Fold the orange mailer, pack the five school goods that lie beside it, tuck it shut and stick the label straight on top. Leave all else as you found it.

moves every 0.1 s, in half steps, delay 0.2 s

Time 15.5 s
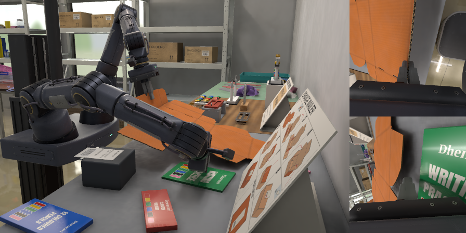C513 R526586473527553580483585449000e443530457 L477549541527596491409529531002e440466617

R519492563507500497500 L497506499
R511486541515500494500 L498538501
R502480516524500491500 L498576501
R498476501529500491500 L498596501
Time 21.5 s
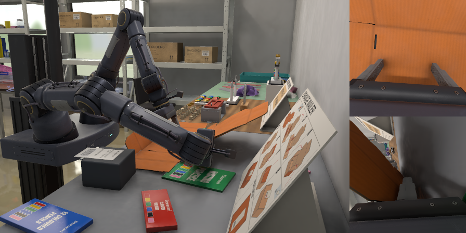C513 R531582489531529591491596472000e444534457 L501589536540591487470500405110e451474584

R507484495508496499500
R491474499519496495500
R470464505529498491500
R449470511525498493500
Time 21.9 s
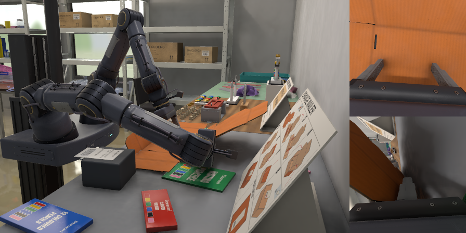C513 R532581488530526592492596475000e445537458 L501589536540591487470499405110e451474584

R440480516516498496500
R437492519 L495514504501500502500
R437500521
R441500520496500501500
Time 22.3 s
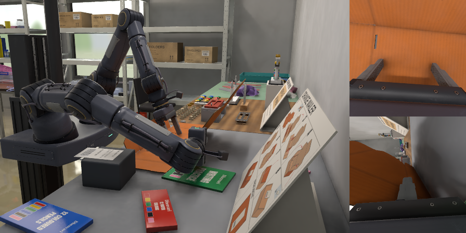C513 R524575489530509595498600491000e438534451 L500590536539591487468500405110e451474584

R445500518491500504500
R452502516485498506500
R455504517479498508500
R455508517475498507500
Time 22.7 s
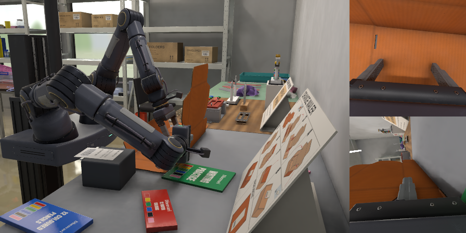C513 R512574493531511595497599489000e429524446 L500590536540591487468500405110e451474584

R454512519475498507500
R458520518478498508500
R461526517480498510500
R469526514484500508500
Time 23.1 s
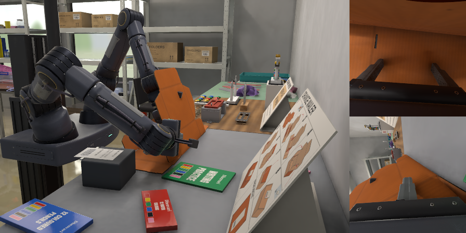C513 R504575496530527592493596474000e424512447 L500589535539591485467498406110e452474585

R474526512486498507500 L503516503
R480520510491498505500
R491512505
R510498498508498499500
